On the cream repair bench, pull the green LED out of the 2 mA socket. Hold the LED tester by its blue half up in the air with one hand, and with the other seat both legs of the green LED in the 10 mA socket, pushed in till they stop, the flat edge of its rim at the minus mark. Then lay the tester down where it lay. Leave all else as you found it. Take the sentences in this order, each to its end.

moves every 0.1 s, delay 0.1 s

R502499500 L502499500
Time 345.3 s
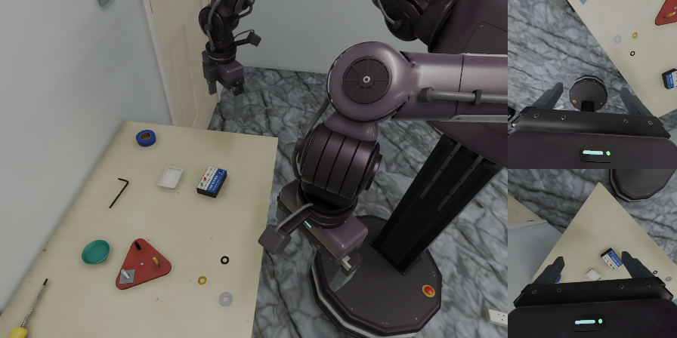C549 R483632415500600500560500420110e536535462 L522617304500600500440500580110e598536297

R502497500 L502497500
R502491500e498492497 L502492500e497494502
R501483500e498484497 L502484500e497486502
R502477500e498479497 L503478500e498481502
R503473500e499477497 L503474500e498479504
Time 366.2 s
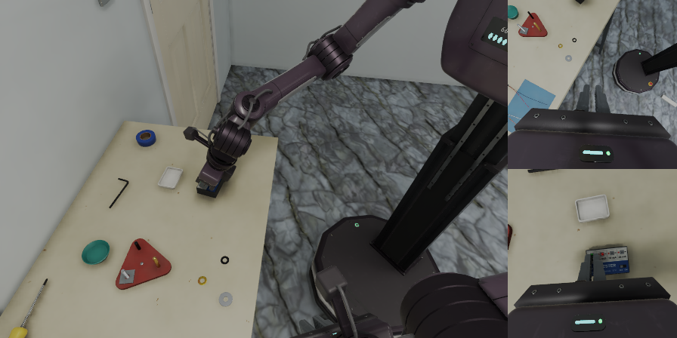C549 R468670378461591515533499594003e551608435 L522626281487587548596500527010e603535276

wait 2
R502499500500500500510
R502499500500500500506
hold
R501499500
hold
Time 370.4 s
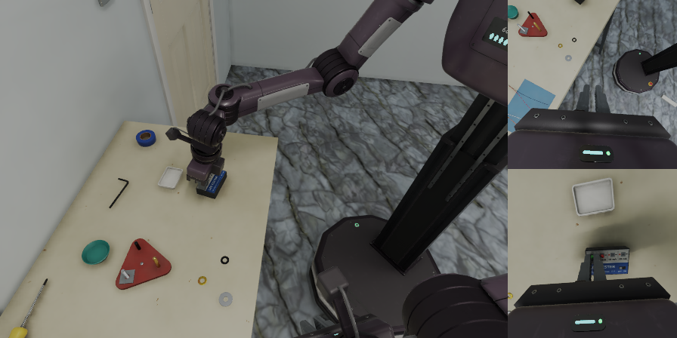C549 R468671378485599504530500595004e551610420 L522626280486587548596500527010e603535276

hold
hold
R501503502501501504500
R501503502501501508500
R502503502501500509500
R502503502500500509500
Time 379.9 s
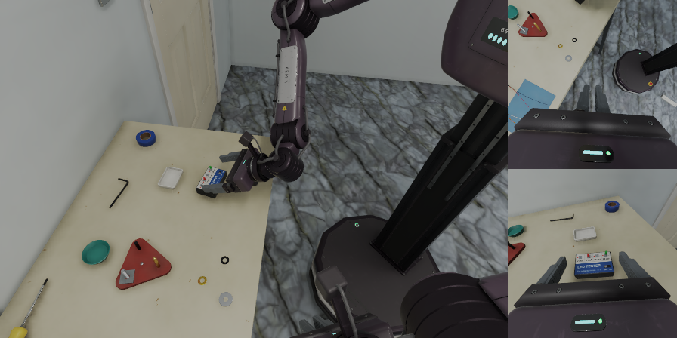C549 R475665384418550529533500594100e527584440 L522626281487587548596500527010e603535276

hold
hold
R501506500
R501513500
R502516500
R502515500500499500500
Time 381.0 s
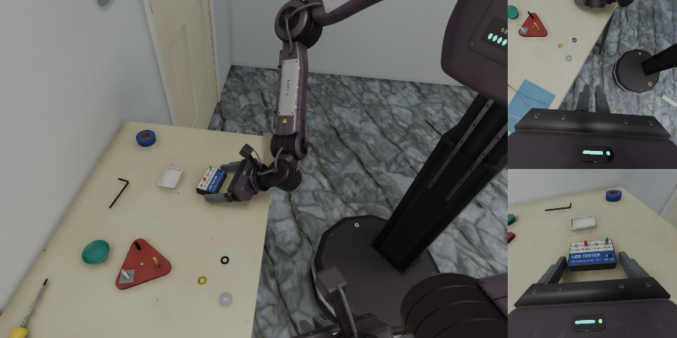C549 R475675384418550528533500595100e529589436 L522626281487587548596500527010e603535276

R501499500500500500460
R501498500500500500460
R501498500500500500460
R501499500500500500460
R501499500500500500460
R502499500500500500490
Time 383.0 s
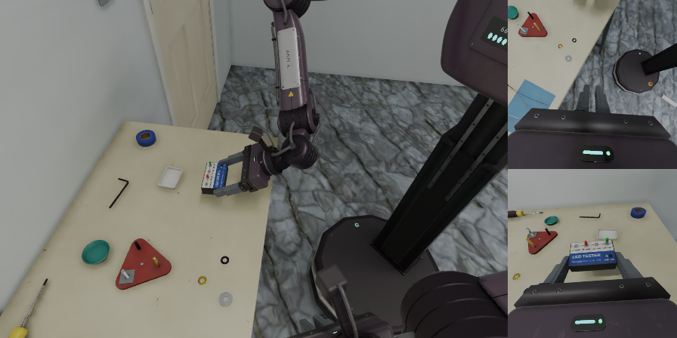C549 R480656371413550500500500600084e521573440 L522626281487587548596500527010e603535276

R525496457501467500500e489478479
R525495458501467500500e495489490
R527495458500467500500e501501504
R528495458499467500500e504507512
R528495458499467500500e504506513
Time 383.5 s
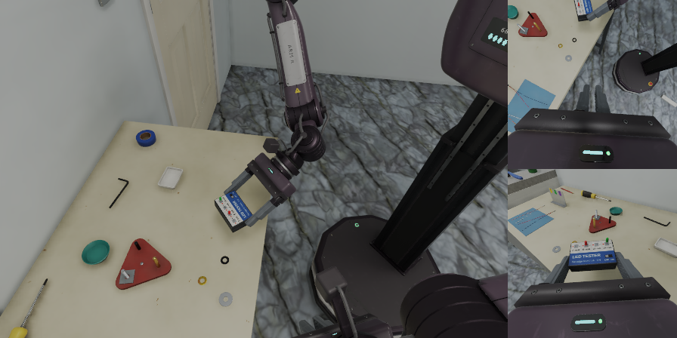C549 R493654346430551449441499581084e516563433 L522626281487587548596500527010e603535276

R528495458500467500500e504505511
R528496459500466500500e501501503
R529496460500466499500e497496491
R530495461500467499500e496497484
R529494462500467500500e496499479 L502499501
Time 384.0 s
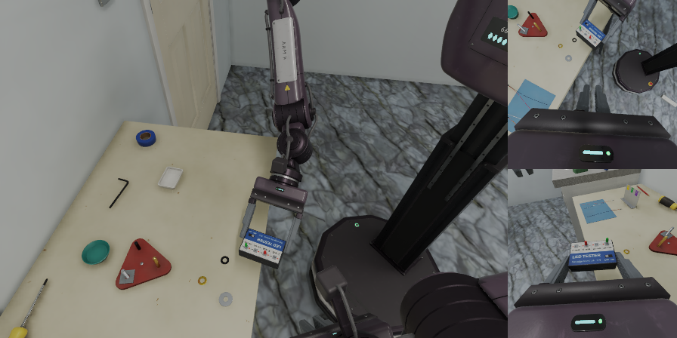C549 R508651323475550417404500529084e517564436 L522626281487587548596500527010e603535276

R529496464500467500500 L501501506
R527495466500470499500 L499503511
R521496474501477499500 L496506518
R514497484501485500500 L494507525
R507498493500493500500 L493508528
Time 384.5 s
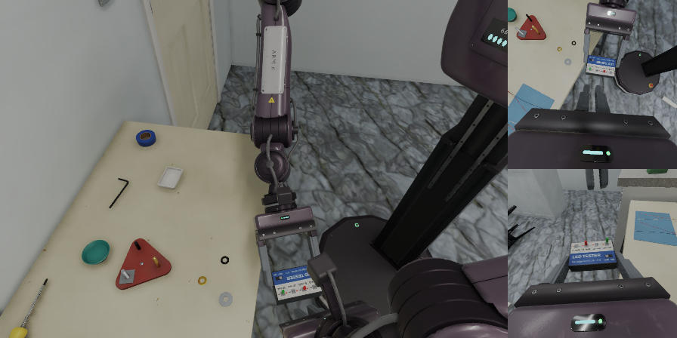C549 R521650305520550416403500477084e514563421 L520628286487587548596500527010e602536277

L494508527
L496506522
L498503514
L499501507501500501500
hold
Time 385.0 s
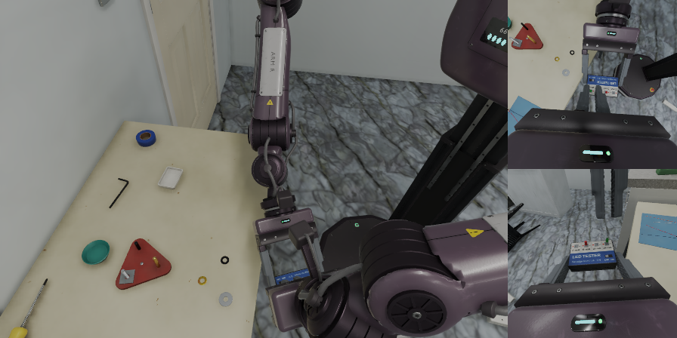C549 R522649304523550417404501473084e514563419 L516632298487587548596500527010e600539280

hold
hold
hold
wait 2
L502505500499500500500
L502511500499500499500
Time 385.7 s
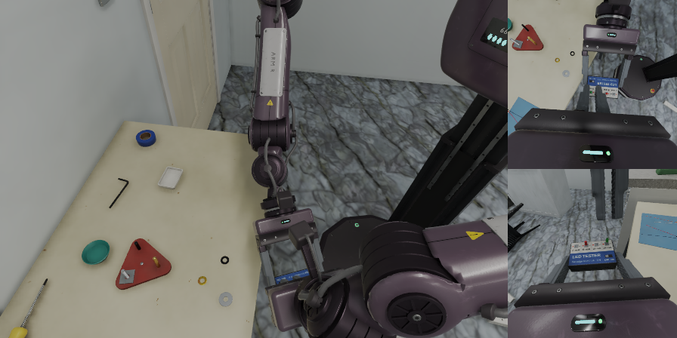C549 R522649304523550417404501473084e514563419 L516632298486586549596500527010e600539279

L502515500499501499500
L501516500
L501515500
L502512500
L502509500
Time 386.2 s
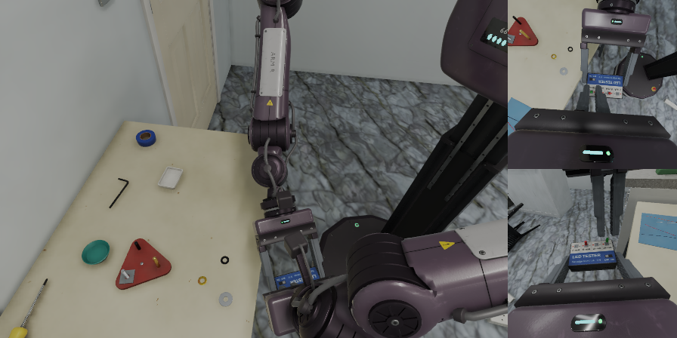C549 R522649304523550417404501473084e514563419 L516640298488587548597500526010e597545282

L503507500
L502503500
hold
hold
hold
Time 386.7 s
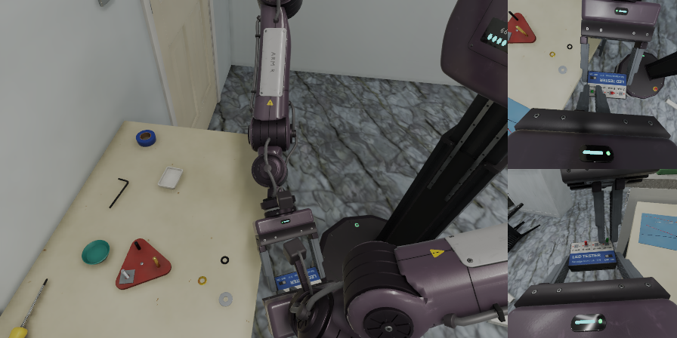C549 R522649304523550417404501473084e514563419 L516643298487587547597500526010e597547283

hold
hold
hold
L502499500500500500497
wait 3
L503499501500500500497
hold
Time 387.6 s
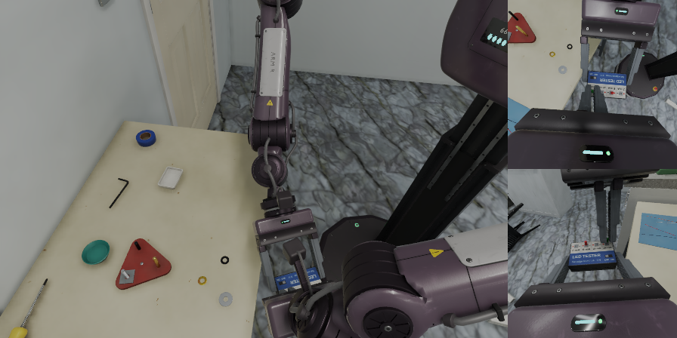C549 R522649304523550417404501473084e514563419 L516643297487587547597500526004e596547283

hold
hold
hold
L502500501500500500505
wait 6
L502497500
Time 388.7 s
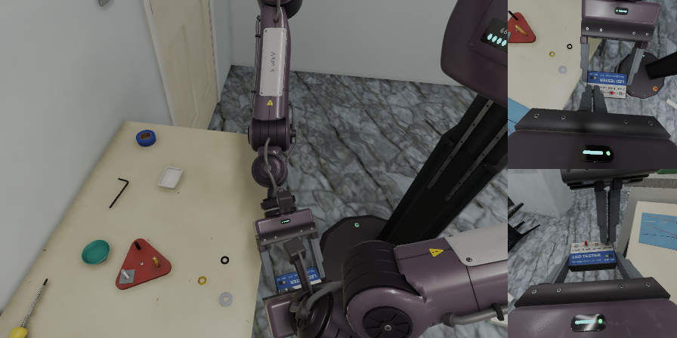C549 R522650304523551417404501473084e514563419 L516644297487587547597500526003e596547283

L502495501
L503493501
L504491501501500500500
L508493502
L513497503
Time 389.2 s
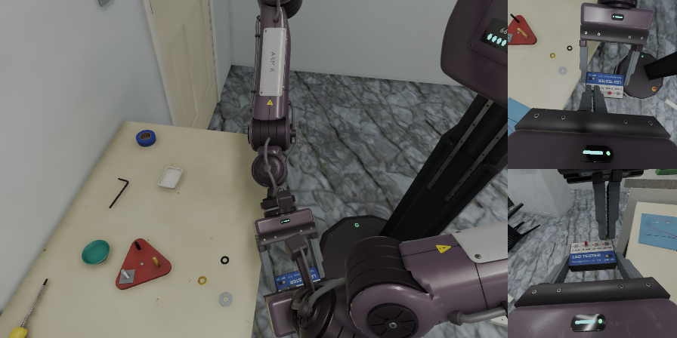C549 R522649304523550417404501473084e514563419 L517641298488587548597499526003e597545282

L513500503
L510500502
L506501501
L503502500
L502502501
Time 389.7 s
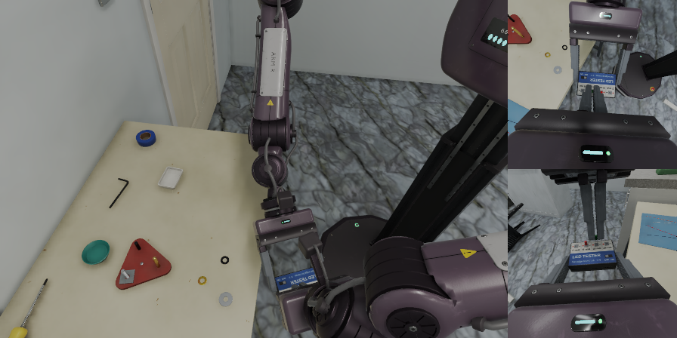C549 R522649304523550417404501473084e514563419 L521641299488587548597499526003e601544278

hold
hold
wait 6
L502500500
L502501500
L502502500
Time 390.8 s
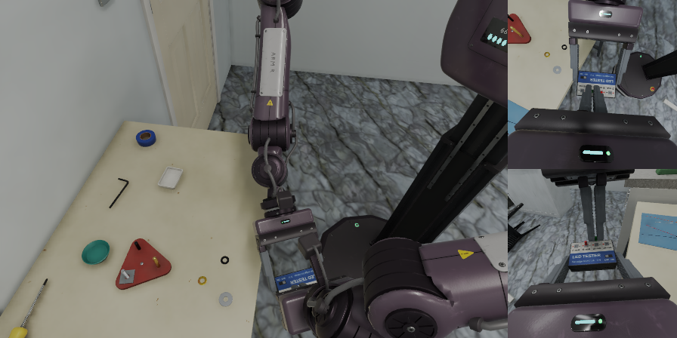C549 R522649304523550417404501473084e514563419 L521642299488587548597499526003e601544278

L502503500
L502503500
L502503500
hold
hold
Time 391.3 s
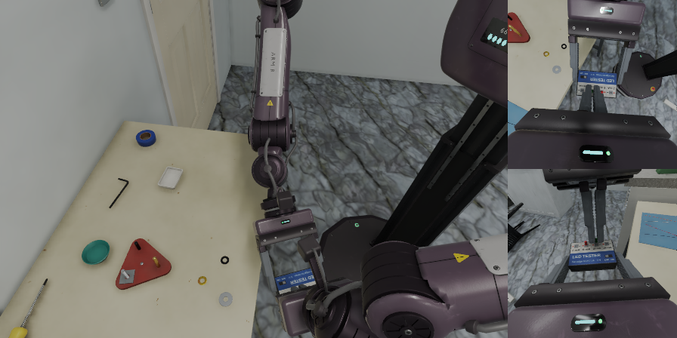C549 R522650304523551417404501473084e514563419 L521644299488587548597499526003e600545278

hold
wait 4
L502501500
L502503500
L502504500
L502503500
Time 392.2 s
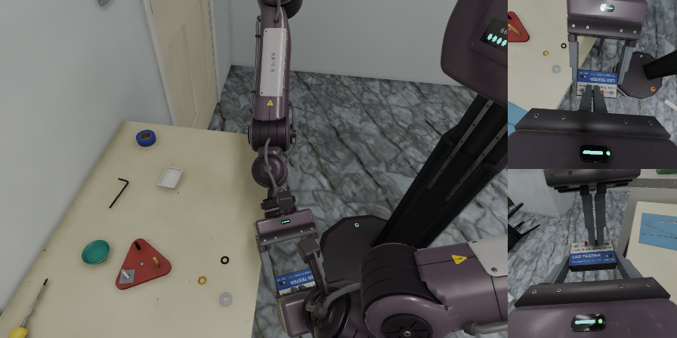C549 R522650304523551417404501473084e514563419 L521644299488587548597499526003e600546279

hold
hold
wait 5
L502500500
L502498500500500500510
L502498501500500500507
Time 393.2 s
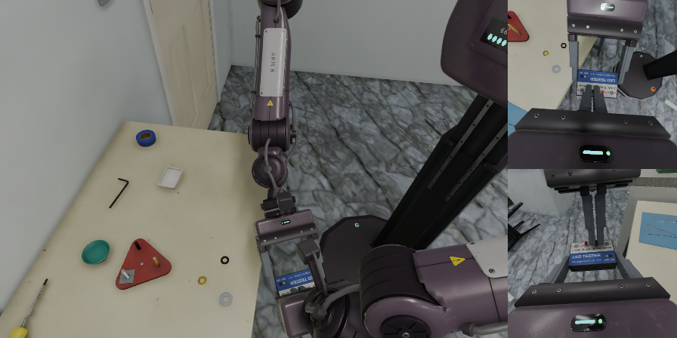C549 R522650304523551417404501473084e514563418 L521645298488587548597499526003e600546279

L502499501
hold
L502498501
L502495501
L502492500
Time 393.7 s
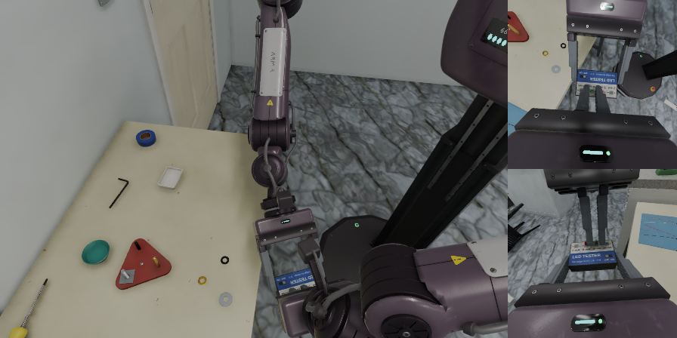C549 R522649304523550417404501473084e514563419 L521644299488587548597499526010e600546279

L502488500
L501486500
L501486501
L502488501e498493501
L502492500e497493502
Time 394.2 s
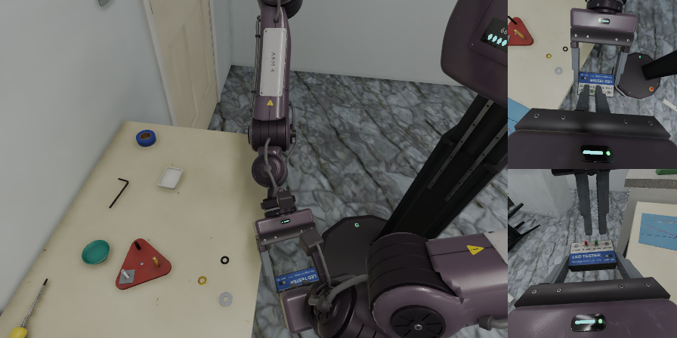C549 R522649304523550417404501473084e514563419 L521638299488587548597499526010e601542277

Le496499502
hold
hold
hold
R496499507500505500500 L504494494
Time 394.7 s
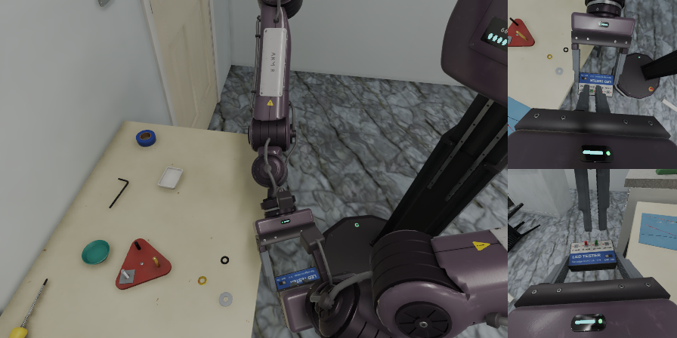C549 R522650304523550417404501473084e515563419 L521637298488587548597499526010e602540277

R490500514500512500500 L506488486
R483502524499521501500 L508481477
R477502533499529501500 L510476471
R473503538500533500500 L509478475
R472503539500534500500 L507485482
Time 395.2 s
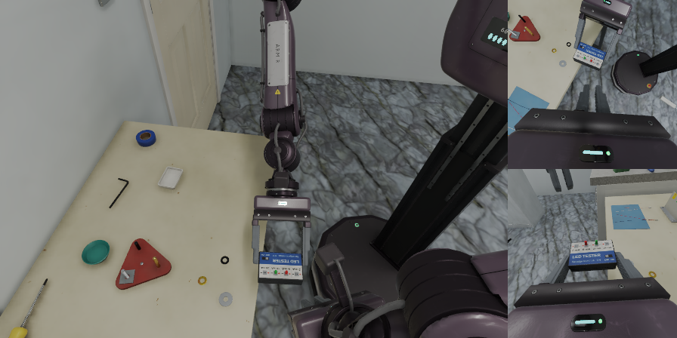C549 R513651316491550414401500510084e516564431 L524628287487587548597499526010e605535275

R472504540500533500500e507510518 L504493491
R471504541500534500500e506509512
R472504542500534500500e506511508
R473503543500534501500e506513504
R474503544500534501500e505513499
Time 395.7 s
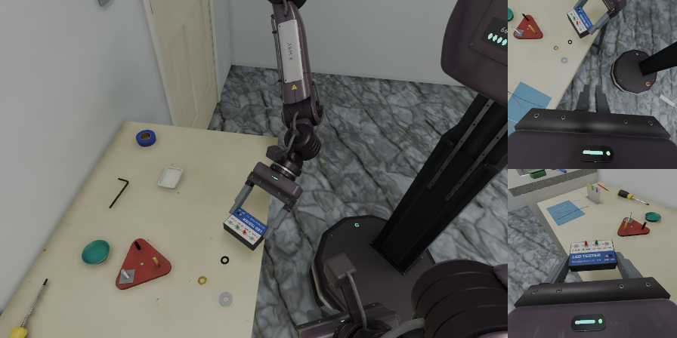C549 R497653339442551437427500568084e520569442 L525626284488587548597499526010e606533274

R475503543499534501500e504513495
R476503543500534501500e503513493
R477504544500534501500
R477503544500534501500
R478504545500534500500
